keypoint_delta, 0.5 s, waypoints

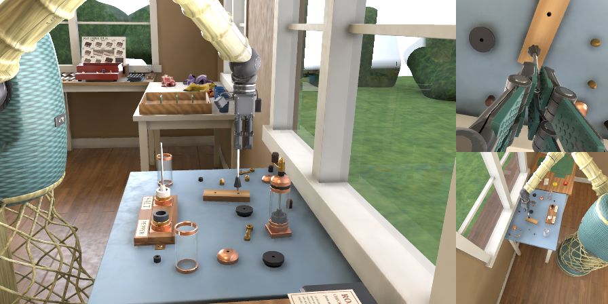R 48 332 1151, 0 100 0, -3 0 100, 5. Base. Camera 1310, 0 30 95, 100 -1 0

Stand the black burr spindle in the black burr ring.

R373455352500500505500500496 B500500500
